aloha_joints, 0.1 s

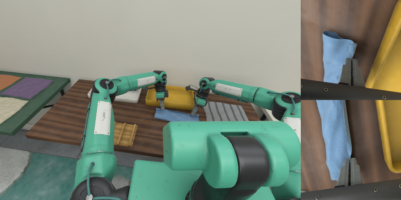R joints 105 24 -116 74 -53 76 -44, 667 -113 38, -20 22 -95, 97 -8 -22, 2. L joints 102 16 -113 62 -53 82 -56, 696 77 38, -23 -19 -96, 97 -9 -21, 2. Torso joints 471. Base. Camera -68 114 698, 78 5 -62, 9 -100 4
[1.785, 0.281, -1.976, 1.079, -0.924, 1.423, -0.972, 0.02, 1.841, 0.421, -2.019, 1.290, -0.922, 1.325, -0.771, 0.02, 0.471, 0.000, 0.000, 0.000]

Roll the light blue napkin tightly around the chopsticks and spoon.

[1.775, 0.278, -1.979, 1.076, -0.936, 1.406, -0.975, 0.00, 1.827, 0.406, -2.026, 1.253, -0.909, 1.335, -0.788, 0.03, 0.471, 0.000, 0.000, 0.000]
